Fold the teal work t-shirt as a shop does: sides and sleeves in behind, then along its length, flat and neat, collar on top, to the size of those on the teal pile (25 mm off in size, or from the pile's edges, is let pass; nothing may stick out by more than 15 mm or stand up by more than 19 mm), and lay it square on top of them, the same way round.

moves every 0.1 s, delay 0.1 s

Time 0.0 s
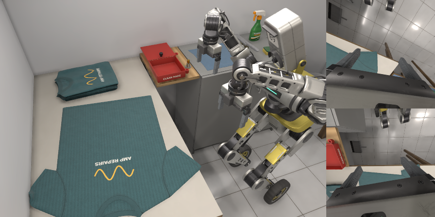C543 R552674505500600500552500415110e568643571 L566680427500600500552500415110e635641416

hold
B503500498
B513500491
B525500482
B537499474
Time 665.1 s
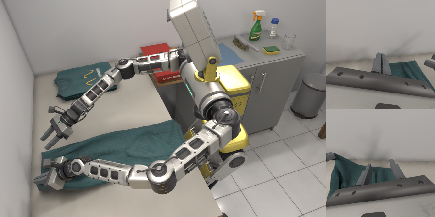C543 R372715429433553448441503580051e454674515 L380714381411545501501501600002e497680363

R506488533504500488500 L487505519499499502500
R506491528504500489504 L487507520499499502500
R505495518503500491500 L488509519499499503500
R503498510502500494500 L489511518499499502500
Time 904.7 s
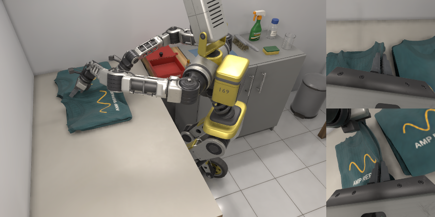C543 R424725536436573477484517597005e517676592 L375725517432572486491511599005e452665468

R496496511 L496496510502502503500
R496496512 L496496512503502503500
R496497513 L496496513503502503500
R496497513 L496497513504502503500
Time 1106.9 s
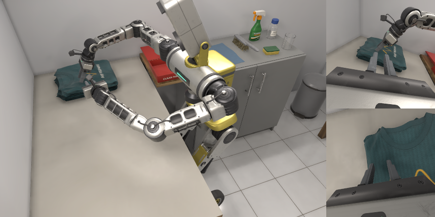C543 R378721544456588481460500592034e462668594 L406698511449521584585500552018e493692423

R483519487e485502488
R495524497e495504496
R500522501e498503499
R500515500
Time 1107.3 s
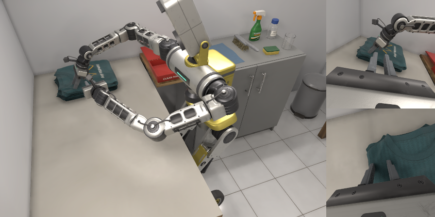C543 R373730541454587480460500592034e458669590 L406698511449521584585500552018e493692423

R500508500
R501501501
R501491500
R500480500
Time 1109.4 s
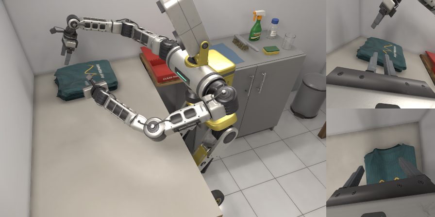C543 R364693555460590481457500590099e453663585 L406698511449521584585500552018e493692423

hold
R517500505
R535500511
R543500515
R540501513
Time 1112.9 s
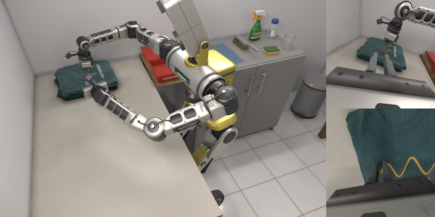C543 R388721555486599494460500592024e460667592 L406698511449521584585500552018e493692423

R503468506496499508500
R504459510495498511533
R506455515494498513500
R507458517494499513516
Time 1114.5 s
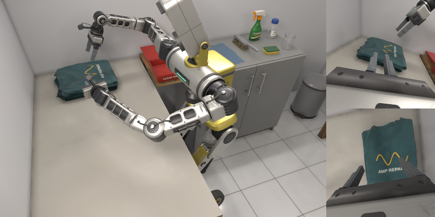C543 R402693568460590481457500590099e487671606 L406698511449521584586500552018e493692423

R523501508
hold
hold
hold
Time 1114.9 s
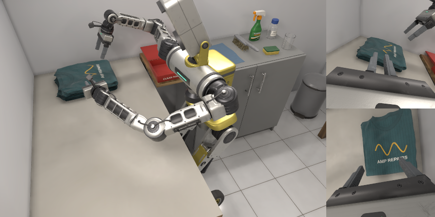C543 R410693571460590481457500590099e492673607 L406698511449521584585500552018e493692423

hold
R501497498 L501499496500500500503
R501494496 L503498491500499500509
R502489492500499500500 L506497484499498500500
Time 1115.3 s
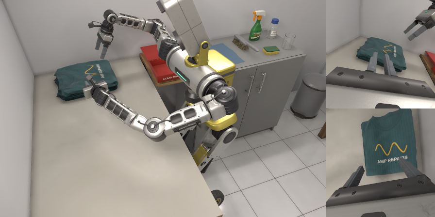C543 R410692570460590481457500590099e491673607 L407697510449521583585500552027e493692421

R503485488500499501500 L510495477498498499512
R505481482500498501500 L513493468498497499500
R506479477499498501500 L515492462498497498513
R507479473499498501500 L517491458498496498500
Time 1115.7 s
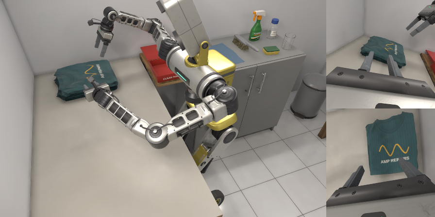C543 R412685564460589480455500589099e487671606 L411695498446524581583501556052e497687405

R508480470500497501500 L518490456498496498513
R508482467500497501500 L518490456498496498500
R508485466499497501500 L518491456498496498513
R508487466499497501500 L518490456498496498500
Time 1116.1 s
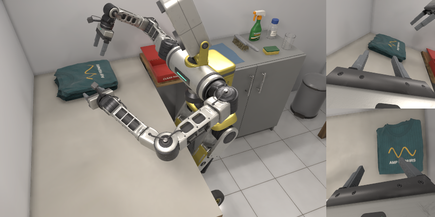C543 R415677550459589478452500588099e479668604 L419691478441528576579500561078e507681388

R508489465499496501500 L518490456498496499512
R507491465499496502500 L517491457498496498500
R507493467499497501500 L515491460498497498507
R506494473499498501500 L513492467498498499500
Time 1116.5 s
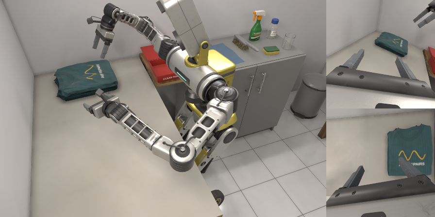C543 R418672535458587475447499585099e470665599 L427686459437532571575500566097e520677376

R505496479499498501500 L511495474498498499500
R503498486 L507496483499498499500
R502499491 L503497490
L501499495
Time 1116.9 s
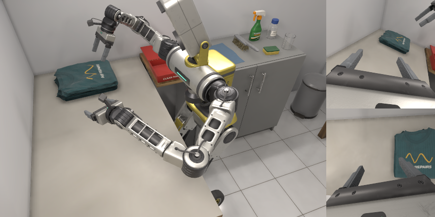C543 R420670526458587473445500584099e465663596 L431684449436534569573500568097e526676372

L501500499500500500503
hold
R500500500
hold
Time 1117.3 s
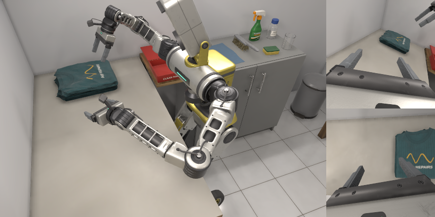C543 R420670526458587473445500584099e465663596 L431684448436534569573500569100e527677372

hold
hold
hold
hold
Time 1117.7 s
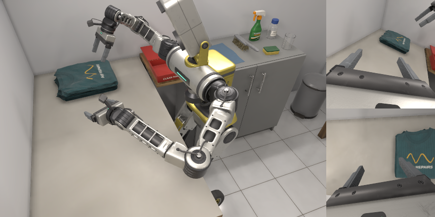C543 R420670526458587473445500584099e465663596 L431684448436534569573500569100e527677372

hold
hold
hold
hold
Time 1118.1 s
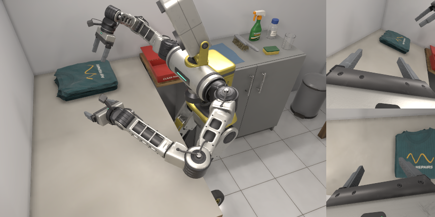C543 R420670526458587473445500584099e465663596 L431684448436534569573500569100e527677372

done
